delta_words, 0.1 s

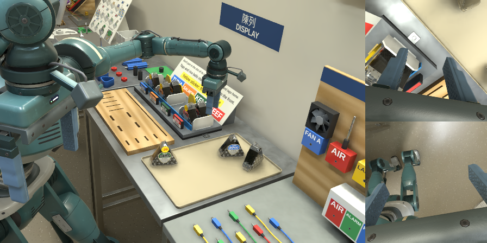R -167 313 399, 0 100 0, -27 0 -96, 110. L 143 585 1118, 0 100 0, -45 0 -90, 50. Base. Camera 725, 3 50 86, 100 -7 0

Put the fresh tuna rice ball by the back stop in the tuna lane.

R up 1 L right 32 down 9 near 39 ccw 16 open 1 B500500500
